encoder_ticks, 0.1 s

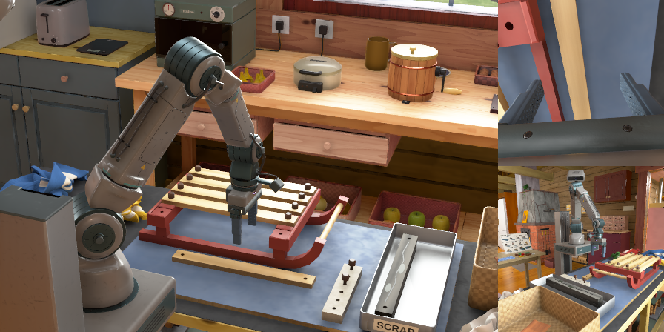R joints 51 31 31 120 -27 35 -89, 450 -183 146, 1 -1 -100, -100 2 -1, 90. Torso joints 595. Base. Camera -1158 -787 1117, 85 32 -42, 35 -94 1
2623,2401,2398,3414,1736,2447,1032,90,595,0,0,2048

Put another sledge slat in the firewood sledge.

2568,2461,2347,3430,1677,2382,1069,90,595,0,0,2048
